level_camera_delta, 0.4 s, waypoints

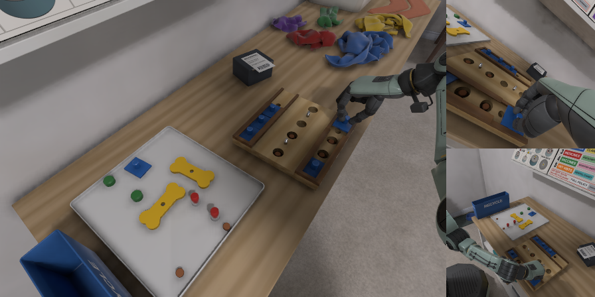R 366 509 524, -7 100 6, -72 -9 69, 8, tips 19 42 149, 31 69 150, 8 71 150, -13 51 68. Base. Camera 573, -2 78 63, 100 3 0

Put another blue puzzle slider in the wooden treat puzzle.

R497506502494500492492t501509497i499496499m500495498r500500500 B500500500
